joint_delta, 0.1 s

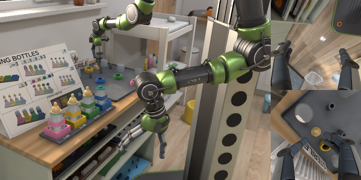R joints 58 24 55 -11 -40 -163, 375 -725 78, 0 0 -100, -36 93 0, 41, tips 0 -29 145, 12 28 147, -12 29 146. L joints 0 -29 107 0 -100 0, 258 218 48, 30 0 -95, -95 0 -30, 126, tips 0 75 145, 12 -74 147, -12 -74 147. Torso joints 713. Base. Camera 429 911 592, -18 -89 -41, -98 17 5

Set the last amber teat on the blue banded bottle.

R499502486495514505500t500500500i500500500m500500500 L499500500500500501500 B500500500
